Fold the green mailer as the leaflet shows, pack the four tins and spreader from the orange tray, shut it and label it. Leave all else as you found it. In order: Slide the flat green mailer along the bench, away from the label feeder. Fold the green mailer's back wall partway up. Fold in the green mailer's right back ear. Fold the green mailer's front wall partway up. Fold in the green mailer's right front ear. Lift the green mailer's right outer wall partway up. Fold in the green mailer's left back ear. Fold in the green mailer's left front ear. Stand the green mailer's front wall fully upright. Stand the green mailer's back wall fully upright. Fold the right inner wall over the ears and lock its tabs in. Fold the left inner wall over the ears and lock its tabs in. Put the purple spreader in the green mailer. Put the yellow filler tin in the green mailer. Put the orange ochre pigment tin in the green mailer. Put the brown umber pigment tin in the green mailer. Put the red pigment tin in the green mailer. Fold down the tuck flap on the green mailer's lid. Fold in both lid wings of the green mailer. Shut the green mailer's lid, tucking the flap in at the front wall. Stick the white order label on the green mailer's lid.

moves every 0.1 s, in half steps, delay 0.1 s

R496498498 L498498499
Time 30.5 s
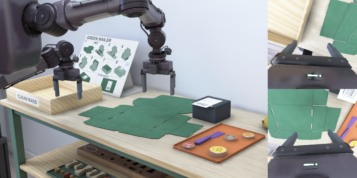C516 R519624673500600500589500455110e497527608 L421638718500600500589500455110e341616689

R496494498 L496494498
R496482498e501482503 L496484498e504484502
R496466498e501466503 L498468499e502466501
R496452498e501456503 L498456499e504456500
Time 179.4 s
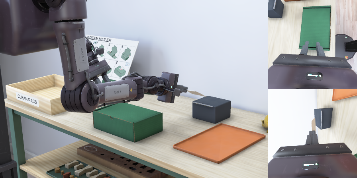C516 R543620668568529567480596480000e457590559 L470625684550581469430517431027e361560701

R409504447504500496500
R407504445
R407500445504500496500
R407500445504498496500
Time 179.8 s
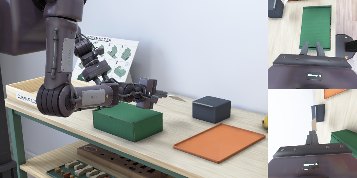C516 R523620656569526568482597482000e443588544 L470625684550581469430517431027e361560701

R409502447504498496500e451468444
R407504454e455468454
R407510482503500497500e455476482
R408516514e457490514
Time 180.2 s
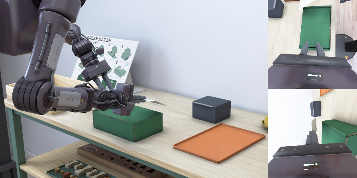C516 R502621646569522569484597484000e431580531 L470625684550581469430517431027e361561701

R413522546e463504542
R426524558e468512556
R457514539e483510539
R487504513
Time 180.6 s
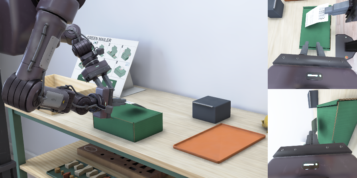C516 R484626656569521569485598485000e422580538 L470625684550581469430517431027e362560701

R500498497
hold
hold
hold
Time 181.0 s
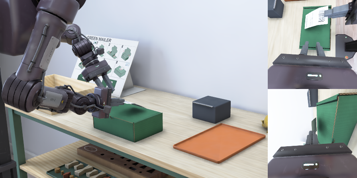C516 R484626656569521569485598485000e421580539 L470625684550581469430517431027e361561701

R500500500
hold
hold
hold
R500510497 L524500479497500503500
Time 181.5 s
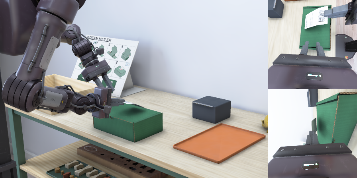C516 R484626656569521569485598485000e421580539 L470625684550581469430517431027e361561701

R500520500 L551504461493500504500
R501522499 L563504456491500506500
R500520494 L561504457490500507500
R494520491 L559504457490500507500
